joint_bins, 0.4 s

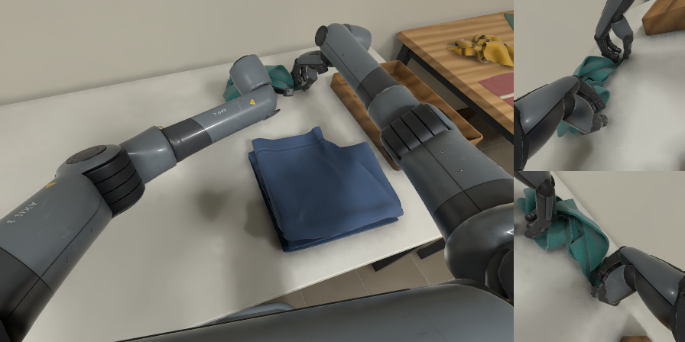R joints 57 30 -27 41 65 -53 -29, 782 -266 817, 7 3 -100, 86 51 7, 14, tips 17 34 122, 25 64 124, 6 66 124, -14 62 121. L joints 65 8 -66 58 30 -56 55, 696 -120 819, 6 -3 -100, -96 27 -6, 13, tips 18 -34 122, 25 -62 124, 6 -65 124, -14 -62 121. Torso joints 598. Base. Head -9 56. Camera 118 -11 1340, 55 -9 -83, -16 -99 0

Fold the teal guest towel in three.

127 129 128 130 127 128 129 0 129 139 123 127 121 125 128 123 127 128 127 128 128 128 128 129 128 128 128 31 127 129 129 128 129 129 128 129 128 128 128 128 128 128 128 128 128 128
